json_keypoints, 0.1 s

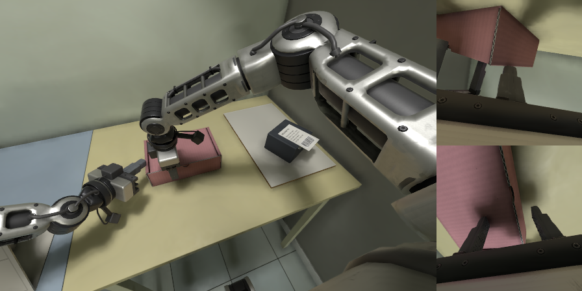R 485 -8 72, 20 -1 -98, -98 2 -20, 72. L 508 79 82, 72 -61 -32, 65 76 0, 0. Base. Head -19 46. Camera 114 -27 501, 66 -23 -71, -33 -94 0
{"right": {"points": [461.7, -7.2, 189.7, 530.2, -8.9, 81.0, 440.2, -7.0, 63.0]}, "left": {"points": [421.0, 152.5, 121.4, 514.2, 87.0, 82.5, 501.3, 71.8, 82.4]}, "base": [0.0, 0.0, 0.000], "head": [-0.337, 0.795]}

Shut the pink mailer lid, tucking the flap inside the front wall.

{"right": {"points": [461.1, -11.2, 202.6, 527.9, -13.1, 92.9, 437.7, -11.5, 76.3]}, "left": {"points": [410.1, 155.3, 138.9, 507.5, 95.8, 98.1, 484.9, 69.0, 98.2]}, "base": [0.1, 0.1, 0.000]}
